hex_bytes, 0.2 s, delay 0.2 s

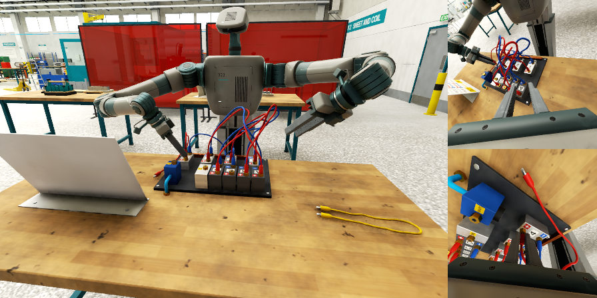R -175 379 945, 50 84 18, -34 0 94, 13. L 228 222 740, -49 66 57, 86 28 42, 34. Base. Camera 1327, 0 36 93, 100 0 0

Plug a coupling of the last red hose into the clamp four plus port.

81B7FF82A800800800FF1800800800800800800BBD800800800
